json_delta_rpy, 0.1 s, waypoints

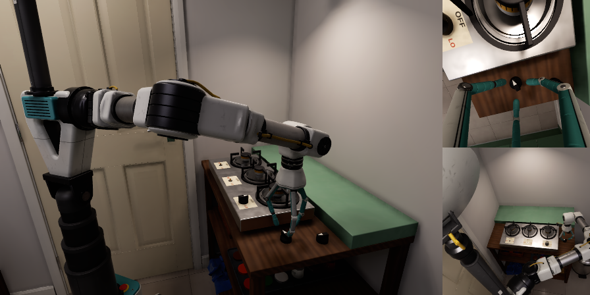R 149 -737 852, 0 1 -100, -19 -98 -1, 52, tips 0 -33 199, 28 16 199, -28 16 199. Base. Camera -526 -797 1335, 88 36 -32, 37 -93 -3

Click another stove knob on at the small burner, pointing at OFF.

{"arm": {"position": {"x": -0.3, "y": -0.1, "z": -2.3}, "rotation": {"roll": 0.0, "pitch": -0.1, "yaw": -0.1}, "thumb": {"thumb_x": 0.0, "thumb_y": -0.8, "thumb_z": 0.1}, "index": {"index_x": -0.2, "index_y": -0.2, "index_z": 0.0}, "middle": {"middle_x": 0.0, "middle_y": 0.1, "middle_z": -0.1}}, "base": {"forward": -0.3, "left": -0.8, "turn_left": 0.0}}
